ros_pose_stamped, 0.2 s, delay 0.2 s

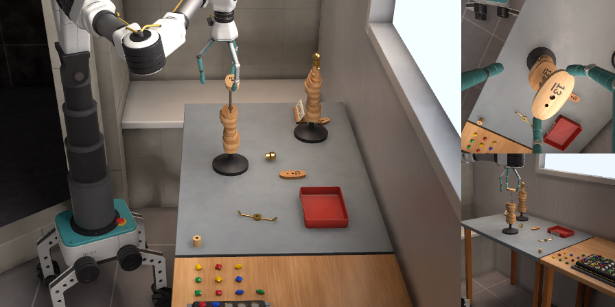R 394 -396 323, 0 1 -100, 93 -37 0, 106, tips 0 -66 200, 49 26 200, -50 27 199. Base. Camera -367 -2156 1285, 34 77 -54, 91 -41 0
pose: {position: {x: 0.3939, y: -0.3962, z: 0.3232}, orientation: {x: -0.829, y: -0.560, z: -0.001, w: 0.003}}
gripper: {position: 0.1060}
thumb: {thumb_x: 0.0000, thumb_y: -0.0658, thumb_z: 0.1996}
index: {index_x: 0.0491, index_y: 0.0261, index_z: 0.1997}
middle: {middle_x: -0.0499, middle_y: 0.0270, middle_z: 0.1994}
base: {forward: 0.0000, left: 0.0000, turn_left: 0.000}

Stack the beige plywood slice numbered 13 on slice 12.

pose: {position: {x: 0.3864, y: -0.3998, z: 0.3189}, orientation: {x: -0.828, y: -0.561, z: 0.000, w: 0.007}}
gripper: {position: 0.0908}
thumb: {thumb_x: 0.0000, thumb_y: -0.0664, thumb_z: 0.1991}
index: {index_x: 0.0262, index_y: 0.0234, index_z: 0.1977}
middle: {middle_x: -0.0265, middle_y: 0.0240, middle_z: 0.1974}
